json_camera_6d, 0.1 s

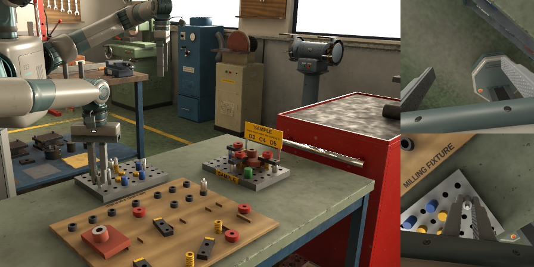R -295 131 1181, -1 95 31, -100 -2 3, 17. L -155 -259 1676, -1 95 31, -4 31 -95, 128. Base. Camera 540, 1 -95 -31
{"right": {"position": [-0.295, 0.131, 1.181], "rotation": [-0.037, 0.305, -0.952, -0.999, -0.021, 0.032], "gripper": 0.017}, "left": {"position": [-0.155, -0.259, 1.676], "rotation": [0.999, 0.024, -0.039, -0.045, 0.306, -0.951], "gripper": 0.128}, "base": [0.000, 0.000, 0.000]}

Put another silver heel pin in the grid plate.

{"right": {"position": [-0.295, 0.132, 1.181], "rotation": [-0.037, 0.305, -0.952, -0.999, -0.021, 0.032], "gripper": 0.009}, "left": {"position": [-0.155, -0.260, 1.676], "rotation": [0.999, 0.023, -0.039, -0.045, 0.305, -0.951], "gripper": 0.128}, "base": [0.000, 0.000, 0.000]}
